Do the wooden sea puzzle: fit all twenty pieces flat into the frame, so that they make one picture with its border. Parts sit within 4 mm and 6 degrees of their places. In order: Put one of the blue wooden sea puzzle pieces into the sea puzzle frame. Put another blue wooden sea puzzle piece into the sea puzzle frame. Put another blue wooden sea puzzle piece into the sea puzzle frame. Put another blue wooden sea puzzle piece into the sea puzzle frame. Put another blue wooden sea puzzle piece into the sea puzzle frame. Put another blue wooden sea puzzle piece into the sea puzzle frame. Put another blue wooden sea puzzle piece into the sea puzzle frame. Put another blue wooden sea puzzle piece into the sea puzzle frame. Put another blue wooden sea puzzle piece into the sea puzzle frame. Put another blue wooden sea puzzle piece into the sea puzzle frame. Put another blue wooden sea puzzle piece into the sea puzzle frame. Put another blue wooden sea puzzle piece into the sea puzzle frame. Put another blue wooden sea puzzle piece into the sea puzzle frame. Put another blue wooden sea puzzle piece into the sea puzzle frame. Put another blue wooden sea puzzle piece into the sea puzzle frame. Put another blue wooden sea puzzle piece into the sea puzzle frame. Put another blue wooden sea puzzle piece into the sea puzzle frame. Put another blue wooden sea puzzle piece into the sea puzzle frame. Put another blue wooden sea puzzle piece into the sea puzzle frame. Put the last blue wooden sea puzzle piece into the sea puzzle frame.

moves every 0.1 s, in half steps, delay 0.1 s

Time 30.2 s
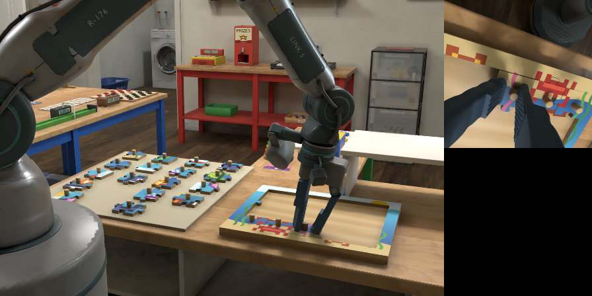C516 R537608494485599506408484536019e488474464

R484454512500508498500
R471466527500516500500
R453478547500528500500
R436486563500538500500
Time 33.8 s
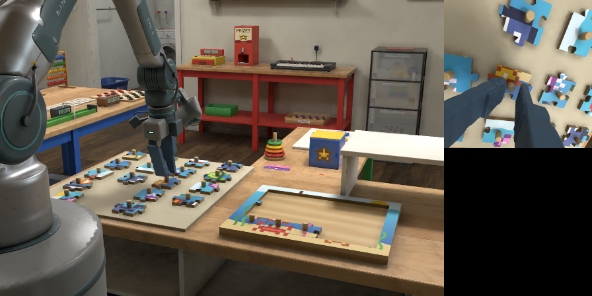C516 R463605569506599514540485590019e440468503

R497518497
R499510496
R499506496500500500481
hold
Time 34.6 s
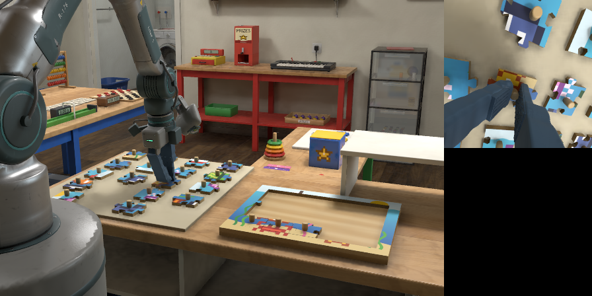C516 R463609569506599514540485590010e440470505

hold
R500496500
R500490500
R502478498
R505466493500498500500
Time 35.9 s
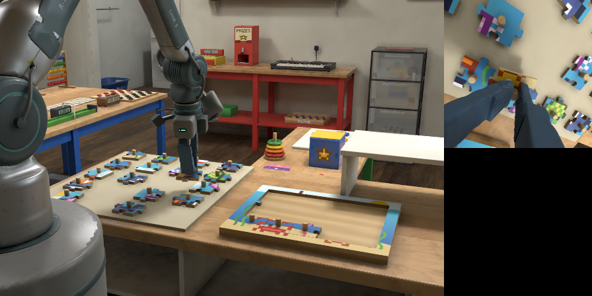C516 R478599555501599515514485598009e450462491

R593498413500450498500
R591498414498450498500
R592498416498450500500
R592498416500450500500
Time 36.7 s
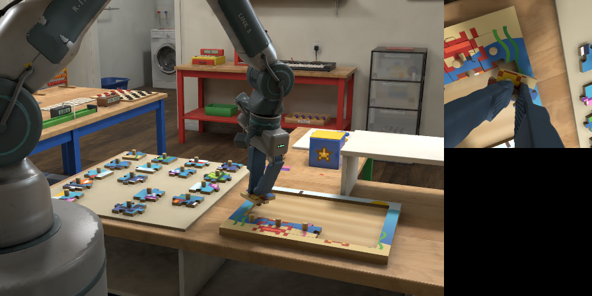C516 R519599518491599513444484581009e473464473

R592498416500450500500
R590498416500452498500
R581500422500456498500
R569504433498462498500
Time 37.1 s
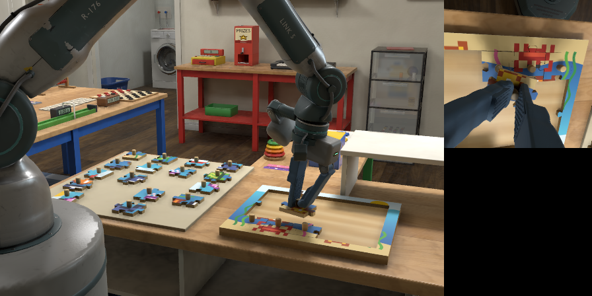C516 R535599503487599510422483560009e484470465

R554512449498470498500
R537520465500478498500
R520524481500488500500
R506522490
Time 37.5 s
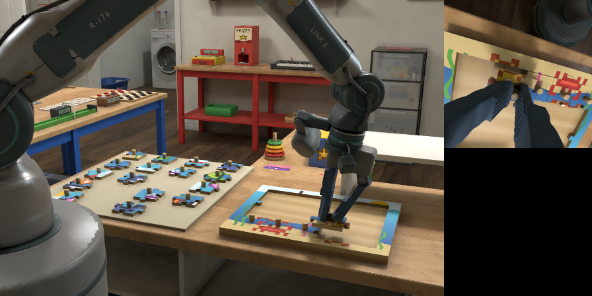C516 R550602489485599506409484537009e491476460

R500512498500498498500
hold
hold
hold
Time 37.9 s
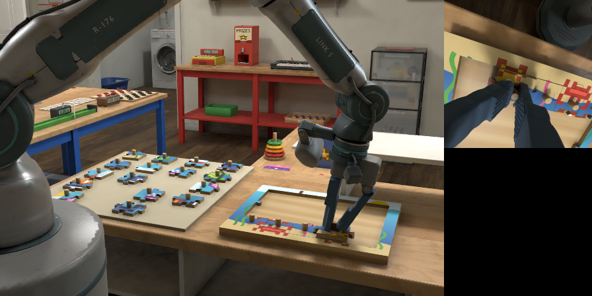C516 R551605488485599506408484535009e493479460

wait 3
R496498501
hold
hold
R498496498
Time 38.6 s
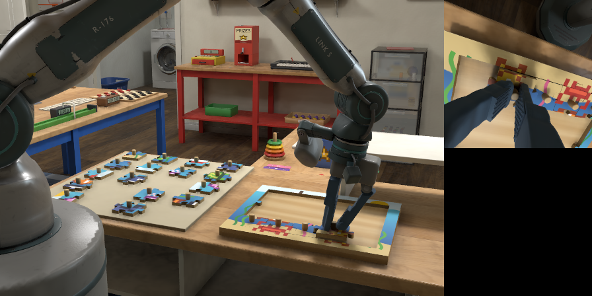C516 R551605488485599506408484535009e493479460

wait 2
R498498498
R498500498
R496502499
R496504501
R498504500
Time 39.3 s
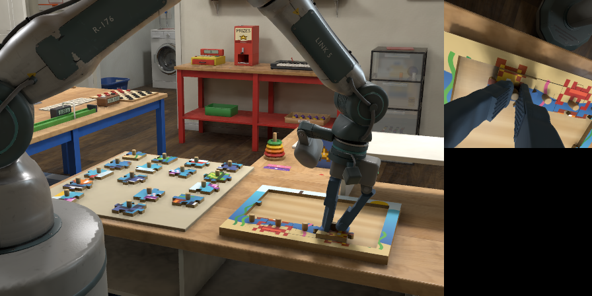C516 R551606488485599506408484535009e493479460

hold
hold
hold
R498498500
hold
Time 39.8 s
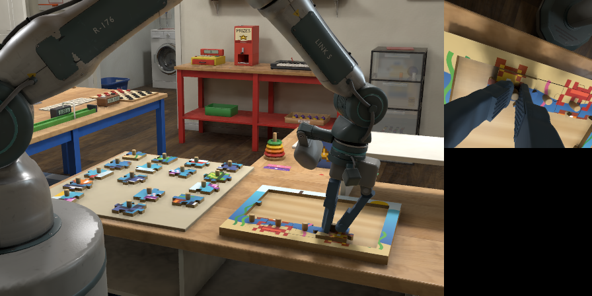C516 R551606488485599506408484535009e494479461

R500498500
R498500500
R498500498
hold
hold
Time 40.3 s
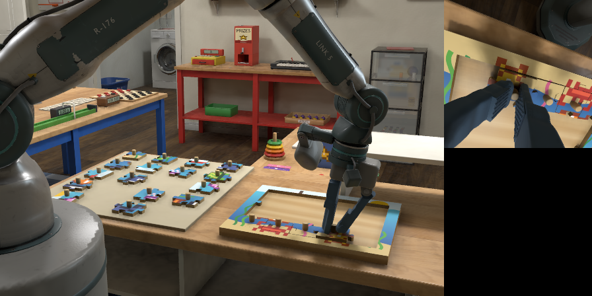C516 R551607489485599506408484535009e494480461

hold
R496500499500498500500
R496504499500496500500
R496504499
R498502500500498500510
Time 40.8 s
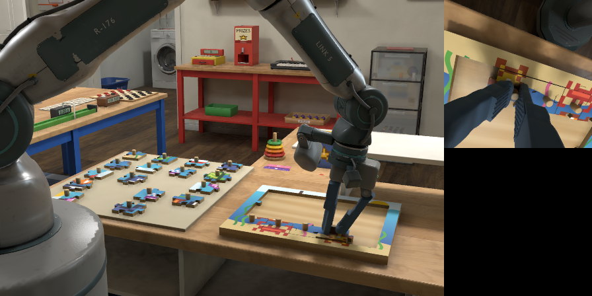C516 R551607488485599506407484534009e494480461

hold
hold
R496498499
R496494499
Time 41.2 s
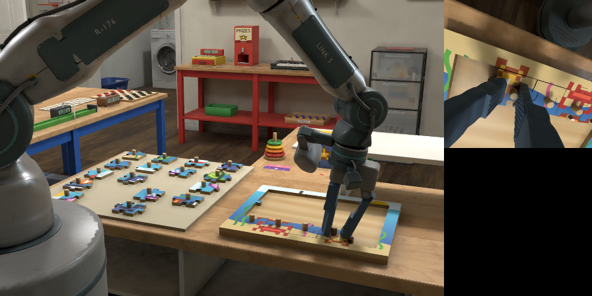C516 R551608489485599506407484533019e494480461

R496478499
R494460501
R485456514
R472466531
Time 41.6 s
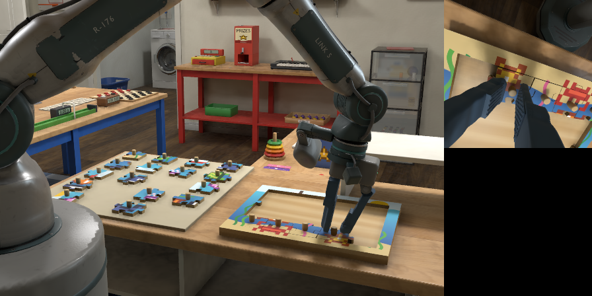C516 R550604489485599506407484533019e493478460

R453480554500502500500
R434486572
R417492586
R411494596
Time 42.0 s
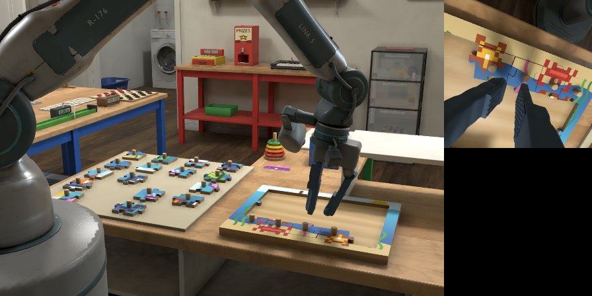C516 R542600499485599506407484534019e487473465

R407498599500500500500
R408496601
R408496601
R408498601
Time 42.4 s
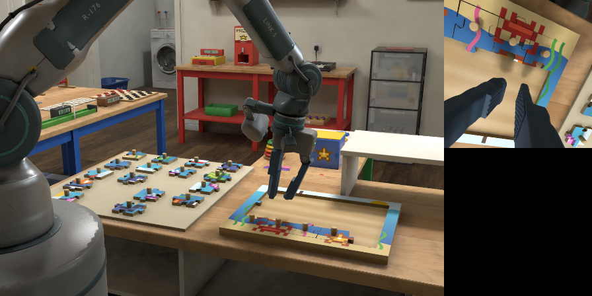C516 R524599519486599505407485534019e477470476

R408498601
R406498601
R408496601502502500500
R408498601
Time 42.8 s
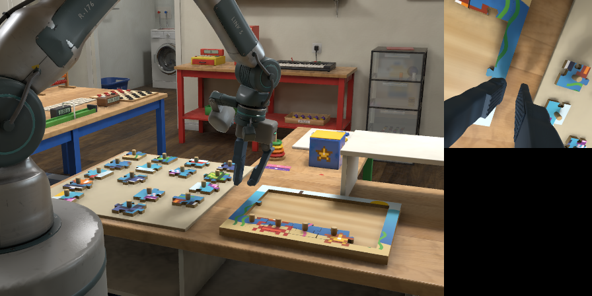C516 R505599540486599505407485534019e468470487

R408498601
R408498601
R408496601
R408498601
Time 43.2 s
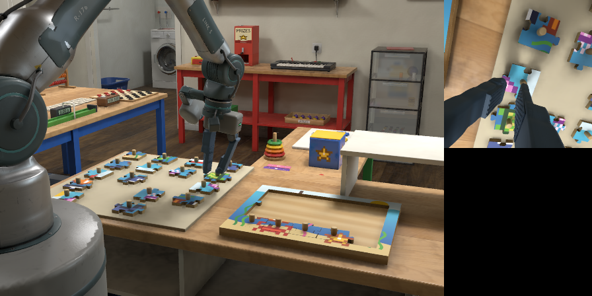C516 R487599561486599505407485535019e458472498

R408498601
R410498600502502502500
R410498600
R410498600
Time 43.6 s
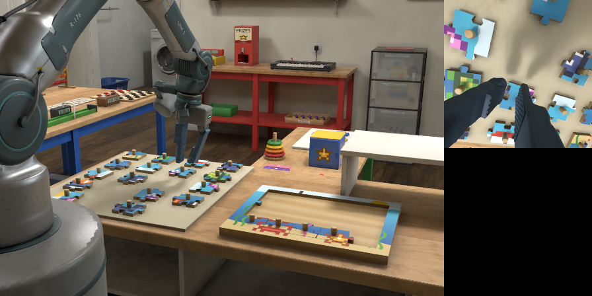C516 R470599580486599505407485535019e448478509

R410498600
R410498600
R411498598502502500500
R413498597
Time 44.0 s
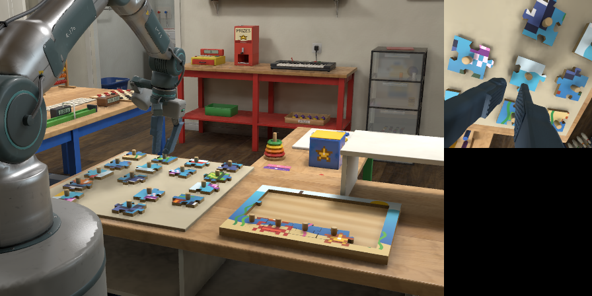C516 R450599604486599505408485535019e438489520

R420498590
R429502577
R448506559
R464510541
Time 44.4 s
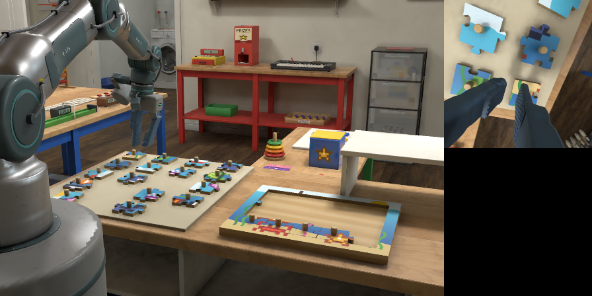C516 R433600623486599505408486536019e430507529

R482512520
R493512506
R498506498
hold
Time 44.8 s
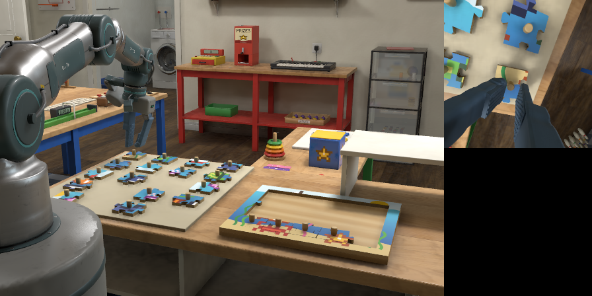C516 R428602629486599505408485536019e427518533

hold
hold
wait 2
R503496495
R505496493
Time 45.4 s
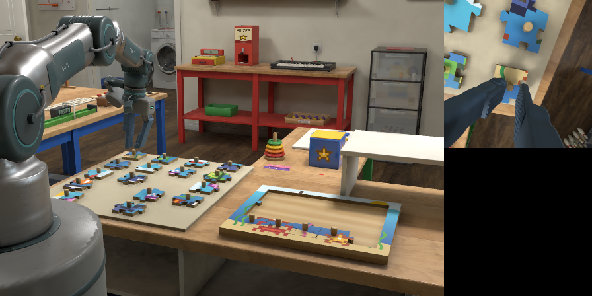C516 R427603629486599505408485536019e427519533

hold
hold
hold
R501510494
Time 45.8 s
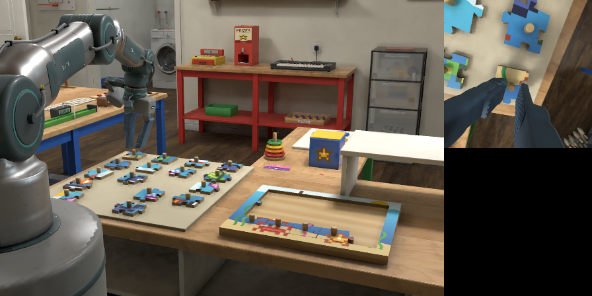C516 R428603629486599505408485536019e427518533

R501522494
R501526494
R501518494
R501508494500500500500
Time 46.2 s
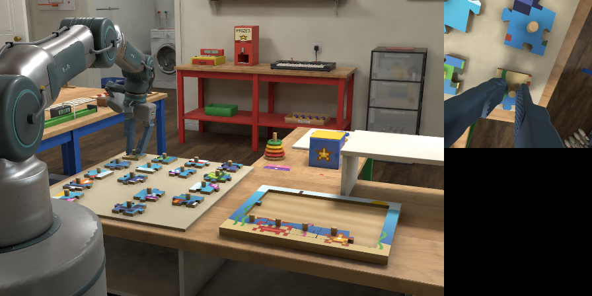C516 R428608628486599505408485536019e427520533

R501504496500500500481
hold
hold
hold
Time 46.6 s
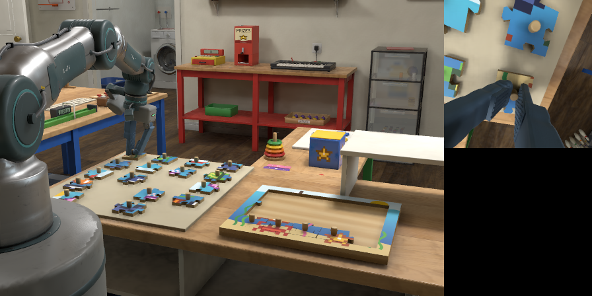C516 R428608628486599505408485536010e427521533

hold
R499496496
R501492496
R501478494
R504466491
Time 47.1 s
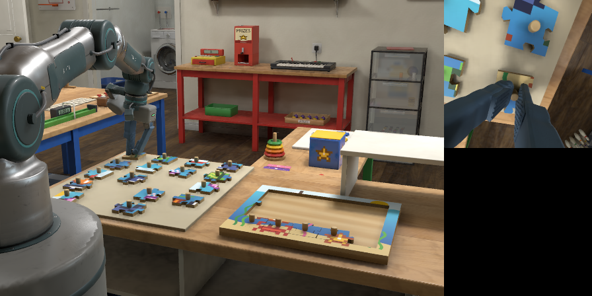C516 R428608628486599505408485536009e427521533

R514456482
R527460467
R548466448
R564476430
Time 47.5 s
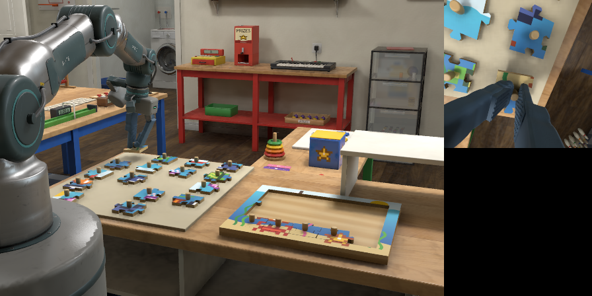C516 R431602625486599505408485536009e429511531

R579486415
R587494405498502500500
R594496399
R594496399
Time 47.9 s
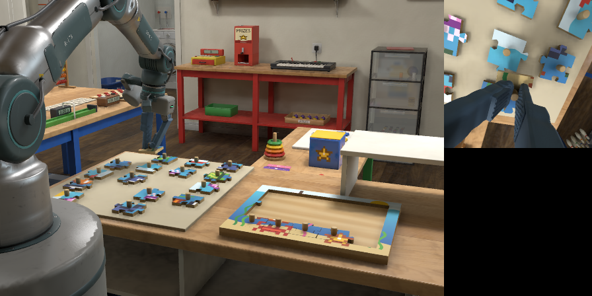C516 R446599609485599506408484536009e436493522

R594496399500502500500
R592496399
R594496399
R594496399
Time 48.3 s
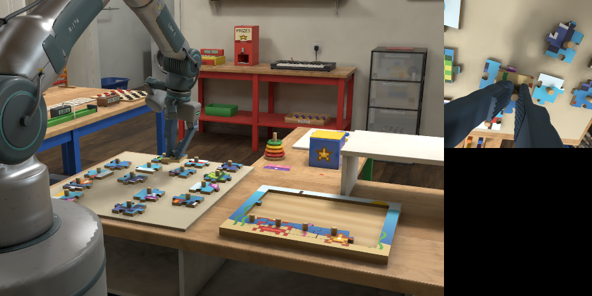C516 R462599591485599507409484538009e446481512

R594496399498502498500
R593496401
R593498401498502500500
R595498401
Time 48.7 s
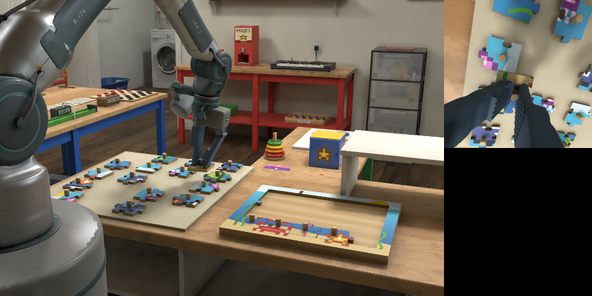C516 R484599568486599507409484539009e456474501

R595498401
R593496401500502498500
R593498401
R593496401498502498500
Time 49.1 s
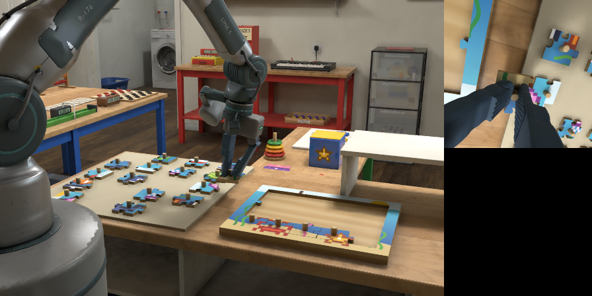C516 R503599548485599507410483539009e467471490

R593498401
R593498401498502500500
R591498402
R591498402
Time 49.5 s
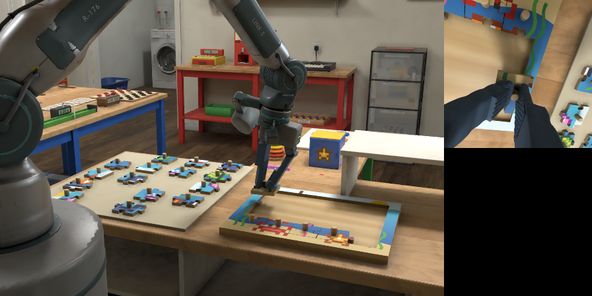C516 R522599528485599507410483541009e477471480

R591498402500502498500
R591498402
R593496401
R591498404
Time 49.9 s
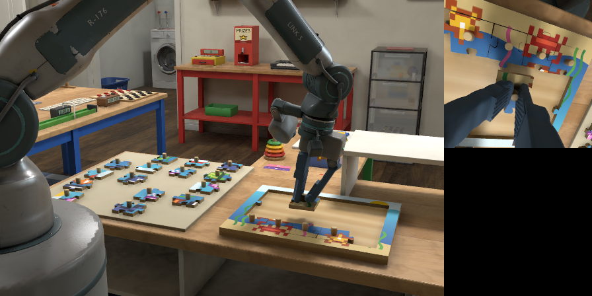C516 R541599507485599508411483542009e486474469

R583500412498502498500
R571504425
R552510441
R536520459
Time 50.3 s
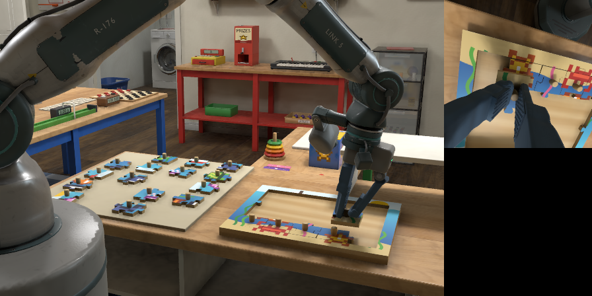C516 R557599491485599507411483542009e495481459

R519522477
R508522490
R502512498
hold
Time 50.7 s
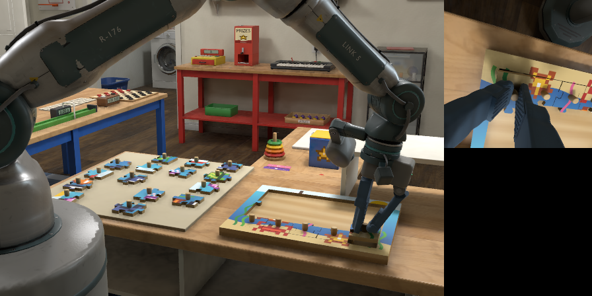C516 R564604483485599507411484542009e499486457

R496498499502500500500
R496496499
hold
hold
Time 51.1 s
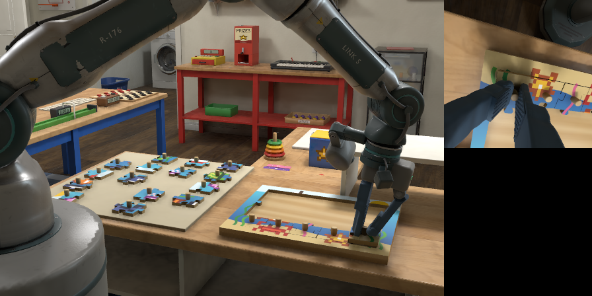C516 R564605483485599508411484542009e499486456

hold
R496498501
R495498503
hold
hold
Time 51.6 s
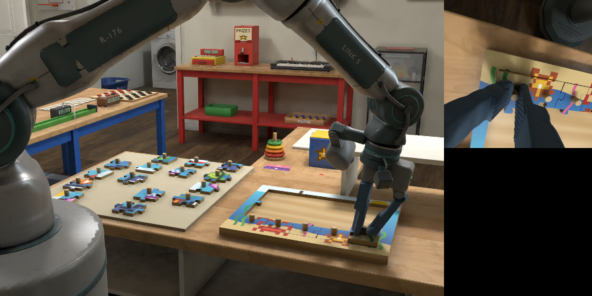C516 R564605483485599508411484542009e499486457

hold
R498498500500504500500
hold
R498500500
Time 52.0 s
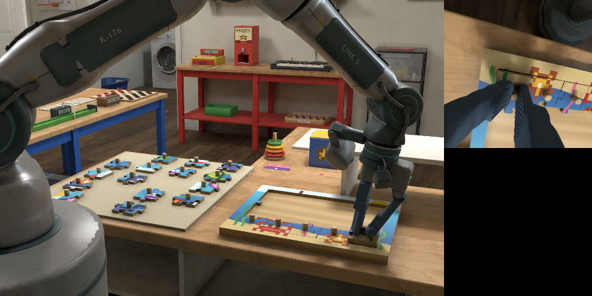C516 R564605483485599508412483544009e499486457

R498502498500502500500
R498504498
R498502500
R498500500
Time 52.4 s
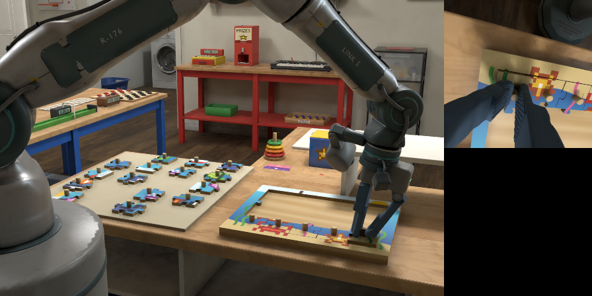C516 R564606483485599508412483545009e500486457

hold
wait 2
R496498501500498500500
hold
R494498501
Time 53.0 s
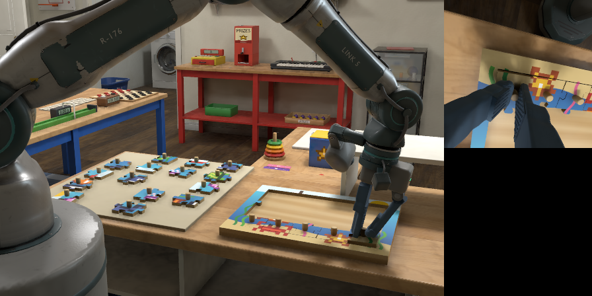C516 R564606484485599508412484544009e500487457

R496500499
R498500498
hold
hold
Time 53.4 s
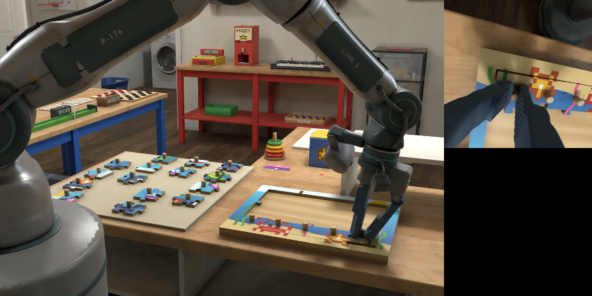C516 R564607484485599508412483544009e500487457

hold
R498500498
R495502497
R495502497
R498500498500502500510
hold
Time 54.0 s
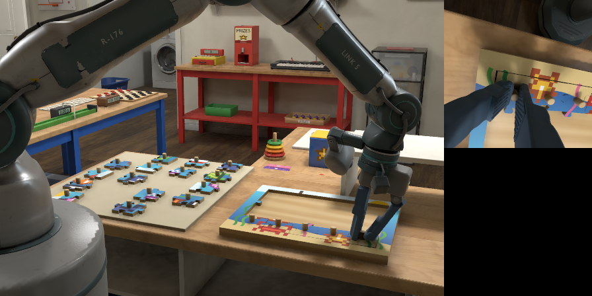C516 R564608483485599508412483544009e500487457

hold
hold
R496494499
R496478499
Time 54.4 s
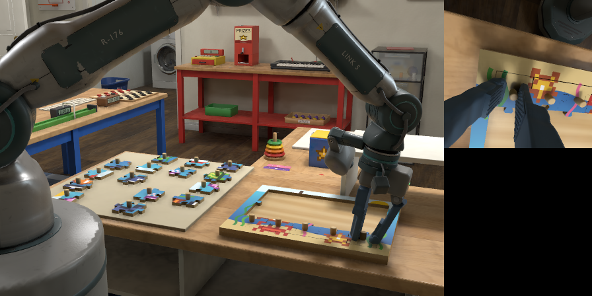C516 R564608483485599508412483545019e500487457

R494460501
R482456510500508498500
R462466523500516500500
R437478539500530500500
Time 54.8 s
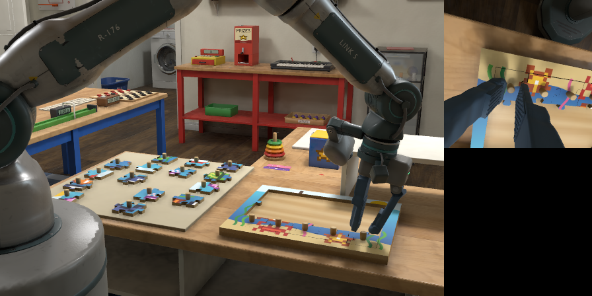C516 R562602484486599508413484546019e497483457

R417486551500540500500
R398492564500548498500
R389494570500552500500
R383496573500556500500
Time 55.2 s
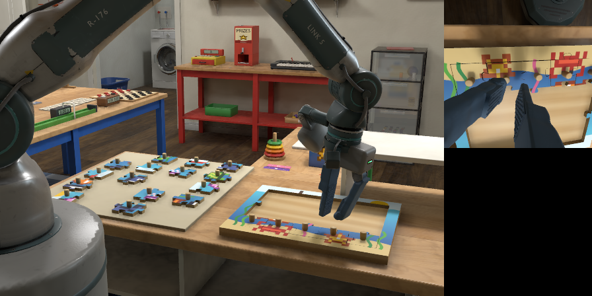C516 R550599493488599511425484564019e488473461

R385498573500556500500
R385496573500556500500
R385496573500556500500
R383496573502556500500
